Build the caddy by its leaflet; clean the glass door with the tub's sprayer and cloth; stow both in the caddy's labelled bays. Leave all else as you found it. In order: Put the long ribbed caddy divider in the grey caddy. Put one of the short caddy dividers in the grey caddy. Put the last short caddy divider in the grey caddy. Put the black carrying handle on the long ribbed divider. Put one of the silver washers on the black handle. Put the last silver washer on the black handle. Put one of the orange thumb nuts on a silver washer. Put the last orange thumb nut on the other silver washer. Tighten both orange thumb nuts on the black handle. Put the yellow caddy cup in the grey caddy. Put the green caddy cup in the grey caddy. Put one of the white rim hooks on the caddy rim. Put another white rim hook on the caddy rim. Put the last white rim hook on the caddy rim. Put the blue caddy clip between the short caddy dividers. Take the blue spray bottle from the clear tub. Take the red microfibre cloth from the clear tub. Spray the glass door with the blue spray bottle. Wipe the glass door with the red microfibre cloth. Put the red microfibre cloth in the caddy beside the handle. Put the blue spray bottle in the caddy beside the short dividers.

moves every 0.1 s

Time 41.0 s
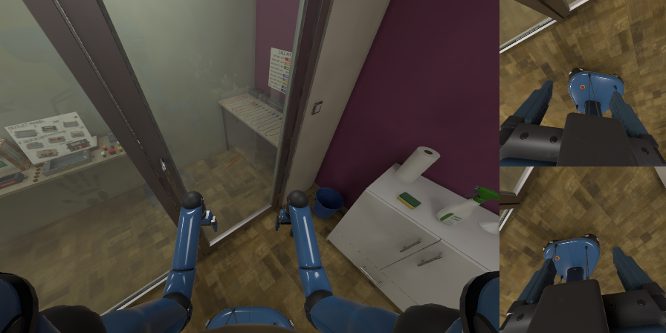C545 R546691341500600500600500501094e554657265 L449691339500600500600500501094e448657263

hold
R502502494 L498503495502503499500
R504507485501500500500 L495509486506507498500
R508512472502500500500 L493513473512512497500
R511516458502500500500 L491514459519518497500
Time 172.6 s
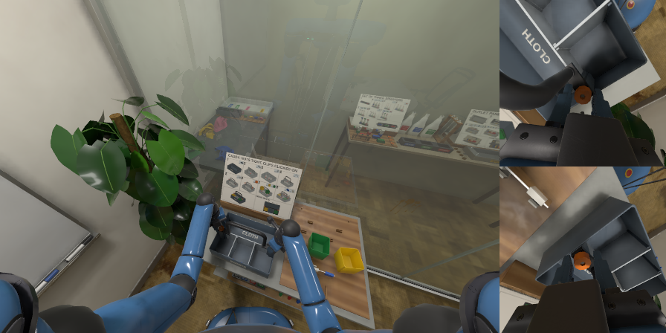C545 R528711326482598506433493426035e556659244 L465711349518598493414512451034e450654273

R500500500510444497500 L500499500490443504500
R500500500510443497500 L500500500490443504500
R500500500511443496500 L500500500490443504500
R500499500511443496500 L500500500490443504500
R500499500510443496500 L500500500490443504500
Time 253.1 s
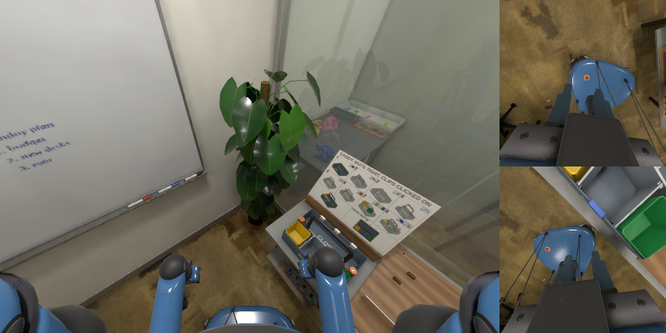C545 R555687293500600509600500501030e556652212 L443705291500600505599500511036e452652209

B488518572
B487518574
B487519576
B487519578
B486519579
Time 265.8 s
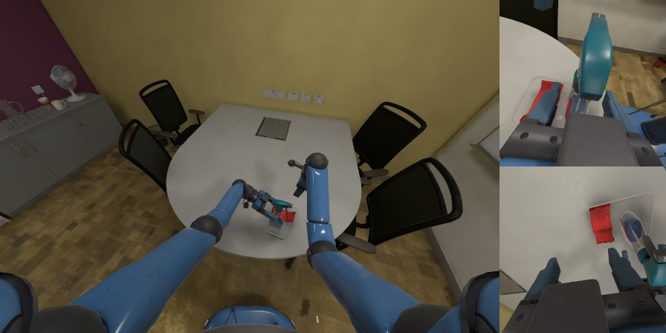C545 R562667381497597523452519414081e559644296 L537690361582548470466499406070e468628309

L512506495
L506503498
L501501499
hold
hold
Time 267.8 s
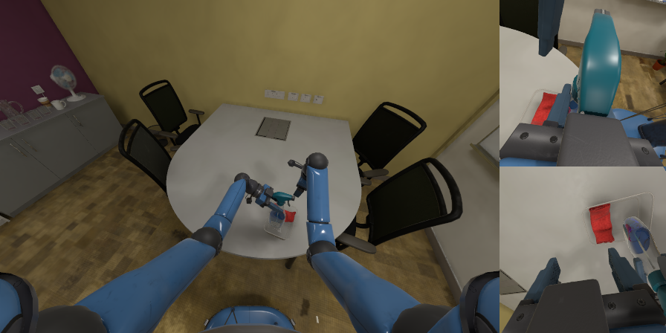C545 R562667381497597523452519414081e559644296 L541676360582549470466500406038e467635302

L500489500
L500496500
hold
hold
R498500499499500500500 L496492499500498500500
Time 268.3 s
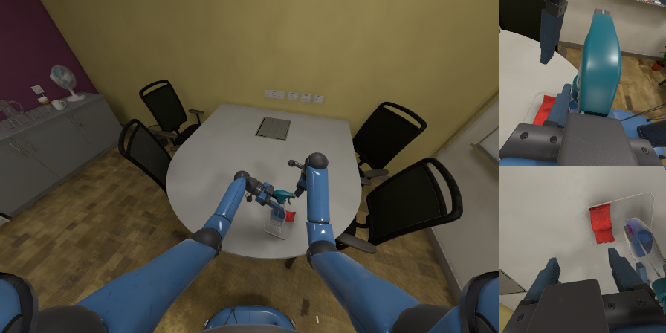C545 R562667381497597523452519414081e559644295 L541673359582548470466500406038e467636301

R496505498498499500500 L490485499500495500500
R492520497496498500500 L479484498500489500500
R489537496495498499500 L467486496500483499500
R486547496494498498500 L457485495500478499500
R485551496494498499500 L451483495500475499500
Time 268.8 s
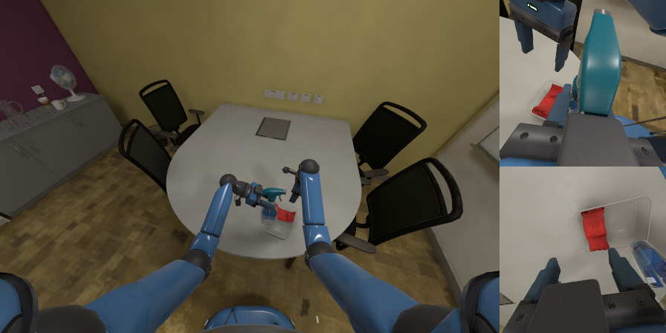C545 R558682380498599515455512412081e557644294 L526666358587549492491500400038e457648285

R485553496493497499500 L449482494500474499500
R486554496493497499500 L448482495500473499500
R488548496494498499500 L447483495501472499500
R489541497495498499500 L445484495501472499500
R492529498497498499500 L444485495500472499500
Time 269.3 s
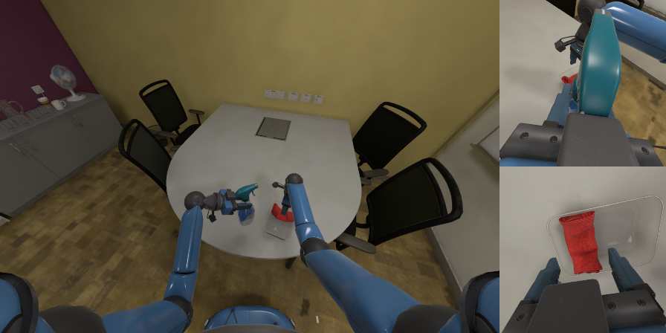C545 R551709378499600502459501409081e554642298 L497657355579548537542500409038e448658259

R495518498 L443485495500472499500
R497508499500500500500 L442486494501472500500
L443486494501472500500
L448488494500474500500
L456490495500478500500
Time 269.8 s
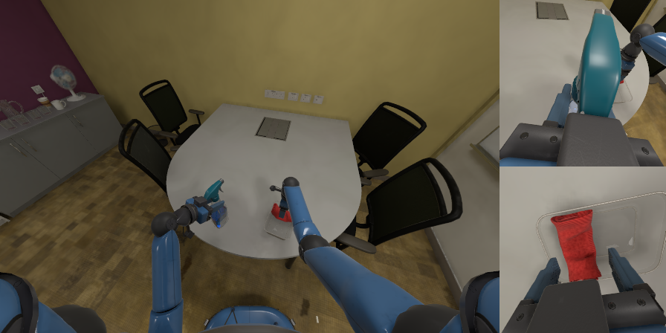C545 R549714378500600500460500408081e553641299 L466649351551548571582500442038e449659240

L468492497501484500500
L479495499501490500500
L489498500500495500500
hold
hold
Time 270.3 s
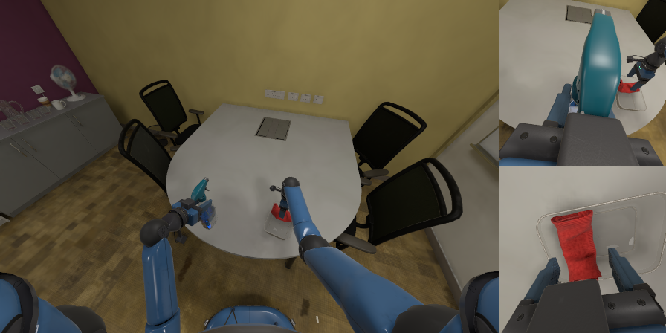C545 R549714378500600500460500409081e553641299 L456647350537548579590500457038e450658236

hold
R502508502500500500490
R503517505
R502524504
R500528502
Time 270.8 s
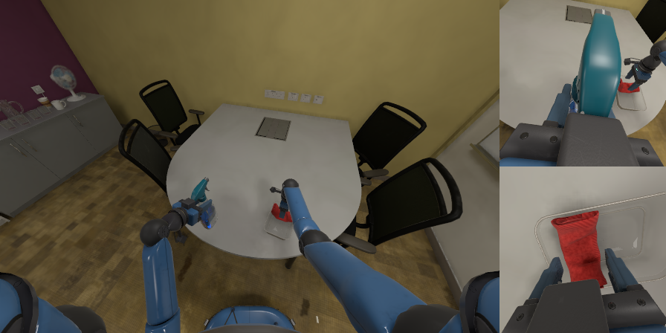C545 R550721379500600500460500409071e553638303 L456647350538548579590500457038e450658236

R500526500
R500521500
R500517500
R500512499
R500505499
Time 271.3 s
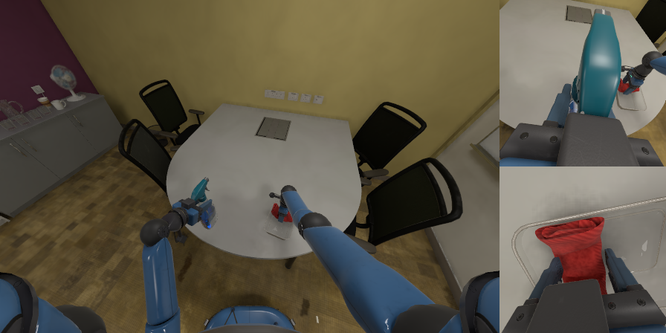C545 R550732379500600500460500409071e553628313 L456647350538548579590500457038e450658236

R500502499
Re500490509
hold
hold
R500500499499500500460
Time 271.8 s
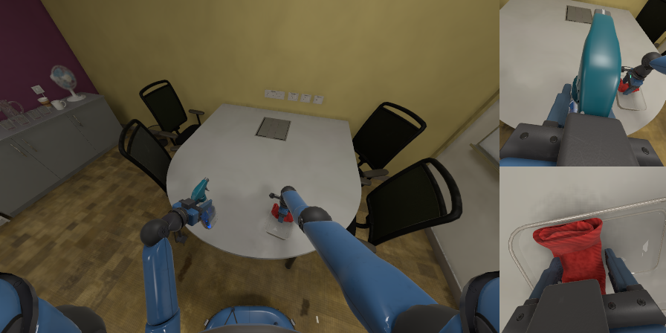C545 R550733379500600501460500409070e553625316 L456648350538548579590500457038e450658236

R500500499499500500460
R500500499500500500460
hold
R500500499500500500460
R500500499500500500490
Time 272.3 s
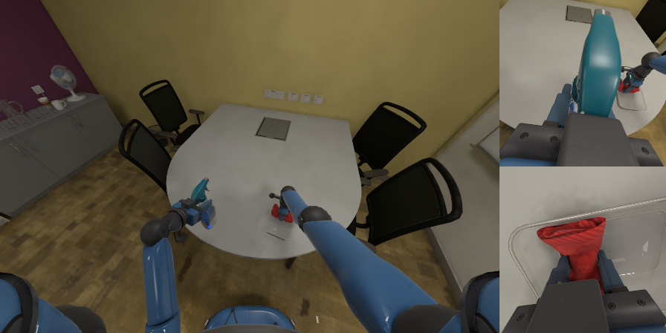C545 R550733379500600500460500409040e553625316 L456648350538548579590500457038e450658236

R500500499499500500490
R500500499499500500490e500500499
R500500500500500500490e500500499
R500499500500500500490e501500499
R500500499500500500490e501500500
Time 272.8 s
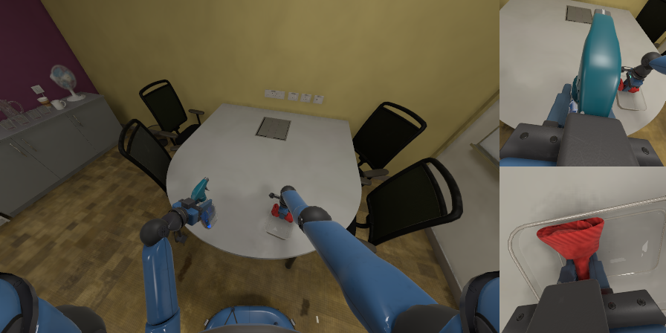C545 R550733379500600500460500408022e553625316 L456647350538548579590500457038e450658236

R500500499500500500490e501500500
R500499500500500500490e501500500
R500500500500500500490e501499499
R501500500500500500490e501499499
R501500500500500500491e501499499
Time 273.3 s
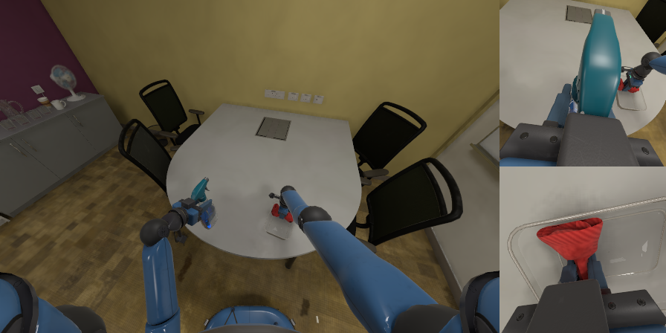C545 R550733379500600500460500408021e553625316 L456647350538548579590500457038e450658236

R500500499500500500490
R500500499500500500491e500500500
R500500500500500500491
R500495501500500500491e501512489
R500489500
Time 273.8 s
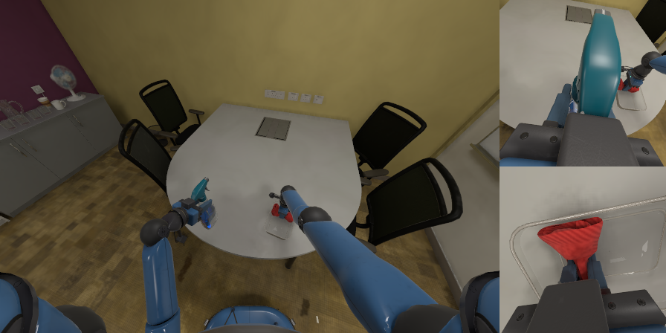C545 R550732380500600500460500408018e553627314 L456647350538548579590500457038e450658236

R500484499
R500476499
R500468499
R501463496501495500500
R501461493502488498500
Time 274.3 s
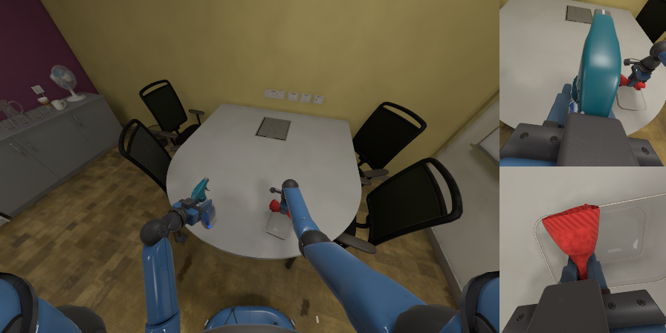C545 R550718379500600501463501407018e553640300 L456647350538548579590500457038e450658236

R502460487503480497500
R503458482504472495500
R503462479505467494500
R503468477505466494500
R503476475505466494500
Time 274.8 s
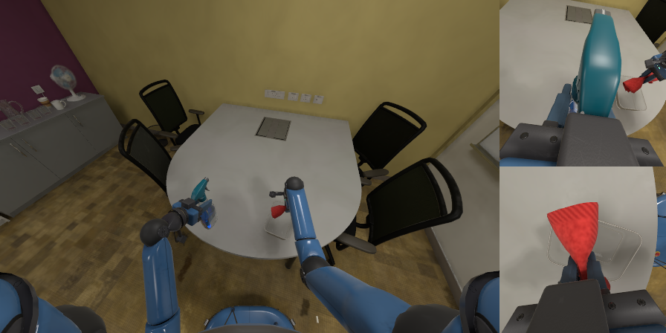C545 R552697369506599512513511401017e553650283 L456647350538548579590500457038e450658236

R503482473505466495500
R502486472506465495500
R502487472506466494500
R502487472506466494500
R502487472505466494500
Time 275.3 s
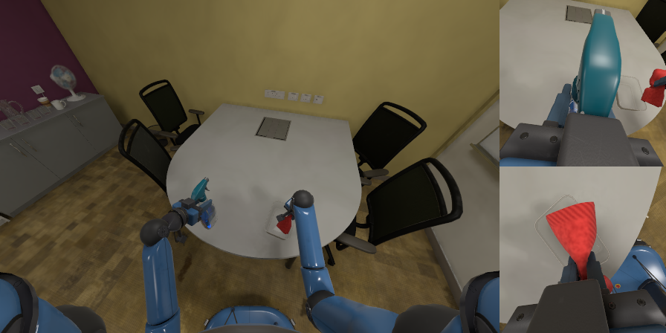C545 R553688354504596527570517431017e555657263 L456647350538548579590500457038e450658236

R502487472505467494500
R501487471506467495500
R501487471506466495500
R501487471506466494500
R501487471505466494500
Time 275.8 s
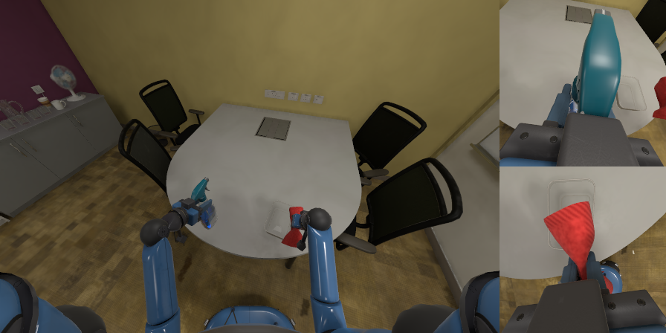C545 R554681338493593537599512488016e556659243 L456647350538548579590500457038e450658236

R501487471505467494500
R501488472505469495500
R500489475505471495500
R500491480504477496500
R500494487502485498500
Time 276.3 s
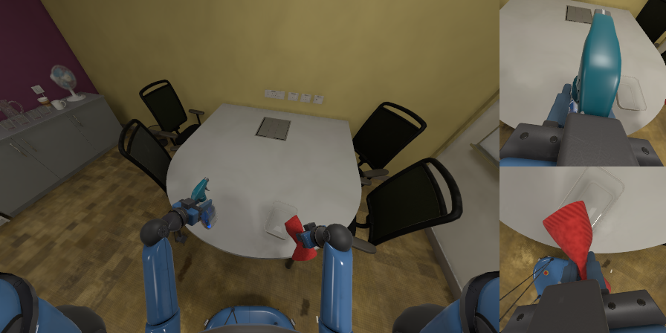C545 R554675324481590539591502542016e553658231 L456647350538548579590500457038e450658236

R500497493501491499500
hold
hold
hold
hold
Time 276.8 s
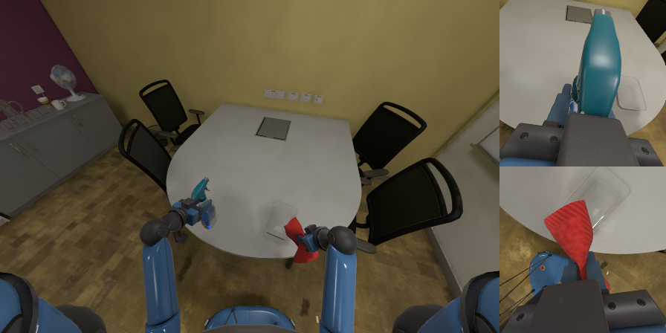C545 R554674322479590538588500548016e553657230 L456647350538548579590500457038e450658236

hold
hold
hold
hold
R500500499
B500501502
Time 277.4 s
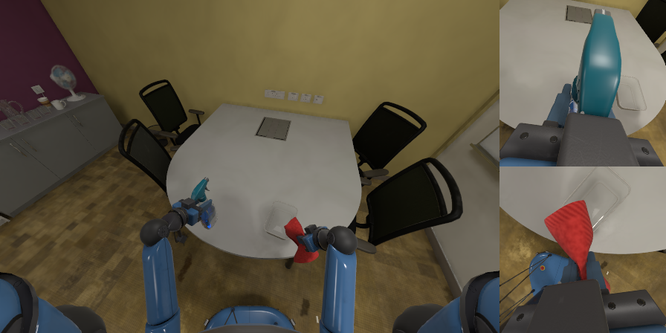C545 R554674322479590538588500548016e553657230 L456647350538548579590500457038e450658236

B501506510
B503513522
R498499500500499499500 B505520534
B506526545
B506532556
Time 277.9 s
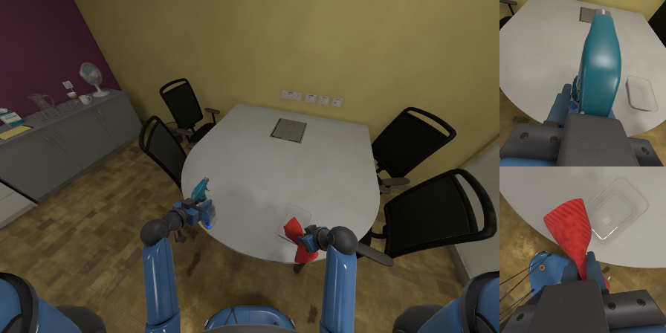C545 R554674322479590538587500549016e552657230 L456647350537548579590500457038e449658236

B506537564
B507541569
B507542573
B507543575
B507543575
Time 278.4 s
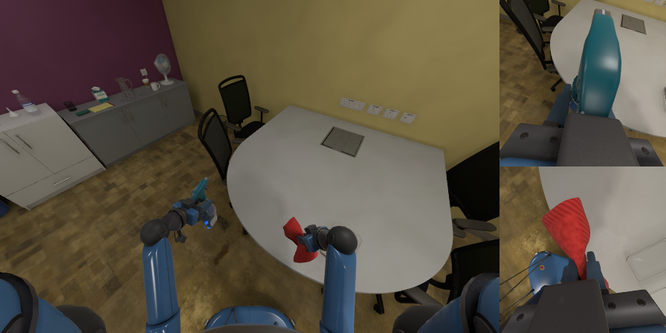C545 R554674322479590538587500549016e553657230 L456647350538548579590500457038e450658236

B507541572
B506537565
B506533558
B506527548
B504521537
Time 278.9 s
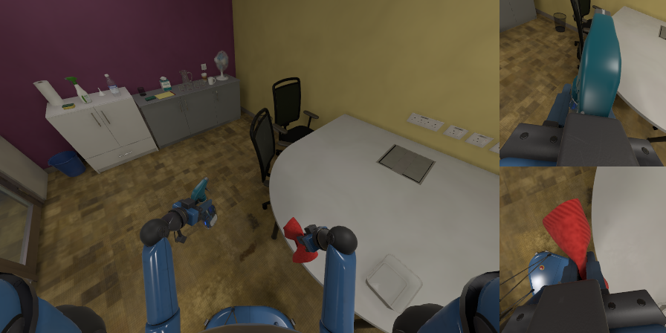C545 R555674322479590538587500549016e554657230 L456647350538548579590500457038e451658236

B503514525
B502507513
B503502506
B506503510
B512506519
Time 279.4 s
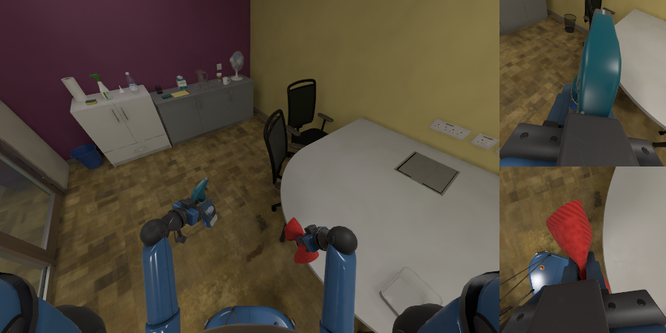C545 R554674323479590538587500549016e552657231 L456647350537548579590500457038e449658237

B517509528
B522512537
B527515546
B531518552
B534520558
